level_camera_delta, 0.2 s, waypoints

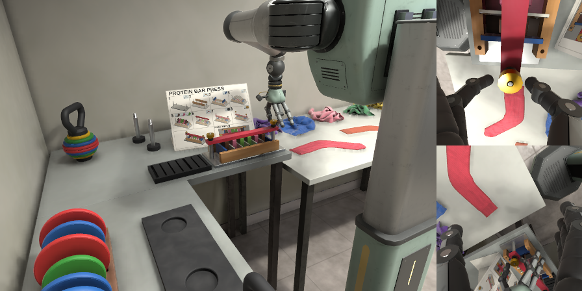R 482 288 1224, -1 100 0, -8 0 -100, 126, tips 0 -76 145, 23 74 147, 0 74 147, -23 74 147. L 234 417 1241, 0 100 0, -40 0 92, 43, tips 0 31 145, 23 -100 131, 0 -30 146, -23 -102 129. Base. Camera 548, -2 39 92, 100 4 0

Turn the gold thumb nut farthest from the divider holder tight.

R500499500500500500499t500501500i500499500m500499500r500500500 L500499501500447500501t500501500i500497497m500500499r500500500 B500500500
